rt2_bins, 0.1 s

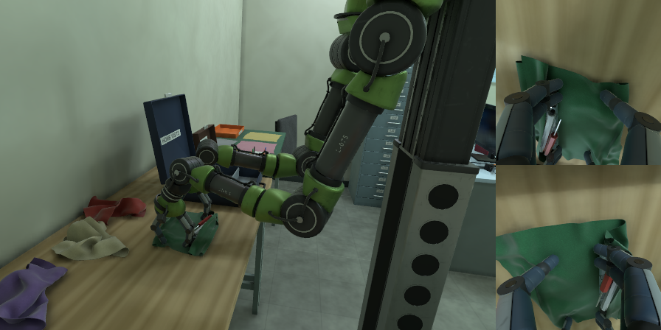R 556 -96 840, -12 3 -99, -99 0 12, 52, tips 0 -38 144, 12 31 147, -12 31 147. L 554 77 841, -12 -4 -99, 99 1 -12, 54, tips 0 41 144, 12 -31 147, -12 -31 146. Base. Camera 219 847 1356, 15 -94 -31, -98 -18 5

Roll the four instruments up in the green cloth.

0 127 128 129 128 127 129 122 128 129 128 128 128 128 128 127 128 127 128 128 128 127 128 122 128 128 128 128 128 128 128 128 128 128 128 128
